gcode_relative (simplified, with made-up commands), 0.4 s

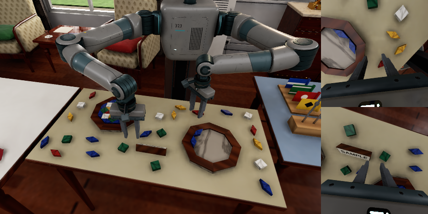R 622 -271 70, 0 0 -100, -4 -100 0, 40. L 474 28 71, 0 0 -100, -84 -54 0, 51. Base. Camera 1112 -146 695, -73 0 -68, -1 100 1

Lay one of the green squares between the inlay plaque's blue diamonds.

T1 G91 G1 X0.5 Y-98.9 Z0.1 A0.4 B0.0 C-5.7 S40.4
T2 G91 G1 X21.1 Y-41.8 Z-3.8
